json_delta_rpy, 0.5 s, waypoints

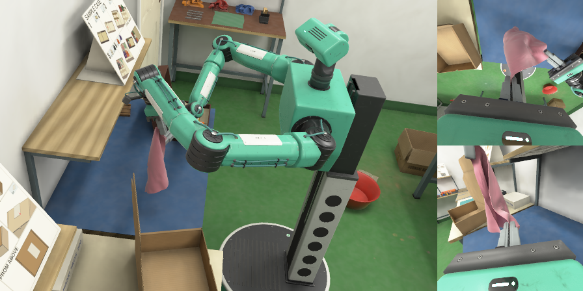R 591 28 979, 43 88 -20, 90 -44 2, 2. L 580 150 1122, -29 2 -96, -6 -100 0, 2. Base. Camera 417 1350 2007, -3 -79 -61, -99 -6 13

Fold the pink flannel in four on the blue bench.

{"right": {"position": {"x": -13.0, "y": -19.7, "z": 9.6}, "rotation": {"roll": -3.2, "pitch": 1.9, "yaw": 3.3}, "grip": 0.03}, "left": {"position": {"x": -8.8, "y": 7.7, "z": -10.7}, "rotation": {"roll": 0.0, "pitch": 0.9, "yaw": -17.2}, "grip": 0.03}, "base": {"forward": 0.3, "left": 0.0, "turn_left": 0.0}}
